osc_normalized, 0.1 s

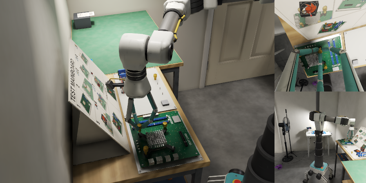R 472 227 68, 0 0 -100, -19 -98 -1, 11, tips 0 -12 199, 10 6 199, -10 6 199. Camera 211 796 681, 33 -73 -60, -92 -38 -6

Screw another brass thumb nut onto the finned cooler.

[0.000, -0.004, -0.012, 0.000, 0.000, 0.000, 1.00, 0.000, 0.000, 0.000, 0.000, 0.000, 0.000, 0.000, 0.000, 0.000]
